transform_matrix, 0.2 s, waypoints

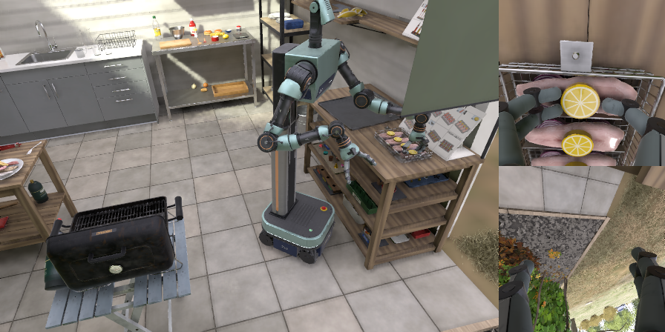R 428 -299 961, 57 0 -82, 46 83 32, 126, tips 0 -75 146, 12 74 147, -12 74 147. L 597 189 826, 0 0 -100, -72 -69 0, 48, tips 0 33 131, 12 -32 132, -12 -31 132. Base. Camera 656 -1543 1870, -46 67 -58, 85 53 -6
right matrix: -0.679 0.458 0.574 0.428 0.561 0.828 0.002 -0.299 -0.474 0.323 -0.819 0.961; gripper: 0.126; thumb: 0.000 -0.075 0.146; index: 0.012 0.074 0.147; middle: -0.012 0.074 0.147
left matrix: 0.691 -0.723 -0.001 0.597 -0.723 -0.691 0.004 0.189 -0.003 -0.002 -1.000 0.826; gripper: 0.048; thumb: 0.000 0.033 0.131; index: 0.012 -0.032 0.132; middle: -0.012 -0.031 0.132
base: 0.000 0.000 0.000

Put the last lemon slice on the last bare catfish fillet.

right matrix: -0.678 0.458 0.575 0.429 0.560 0.829 0.001 -0.299 -0.476 0.322 -0.818 0.961
left matrix: 0.691 -0.723 -0.003 0.597 -0.723 -0.691 0.002 0.189 -0.004 0.001 -1.000 0.828; gripper: 0.055; thumb: 0.000 0.035 0.132; index: 0.012 -0.036 0.135; middle: -0.012 -0.036 0.135
